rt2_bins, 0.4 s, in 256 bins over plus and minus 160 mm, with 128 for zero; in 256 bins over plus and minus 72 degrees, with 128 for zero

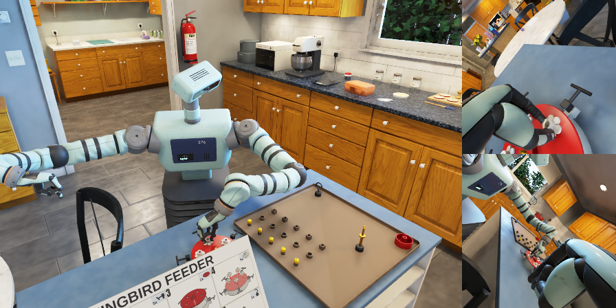R 480 -411 200, 0 43 -90, -1 90 43, 0, tips 18 37 67, 15 40 105, 5 37 63. L 558 40 54, -1 0 -100, -34 94 0, 4, tips 13 -27 105, 13 -50 105, 6 -38 53. Base. Camera 1341 47 752, -89 8 -45, 9 100 -1

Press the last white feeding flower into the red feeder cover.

0 128 128 128 128 128 128 255 128 128 128 128 128 128 128 128 128 128 129 141 128 128 130 224 128 132 128 128 125 128 128 128 128 128 128 128
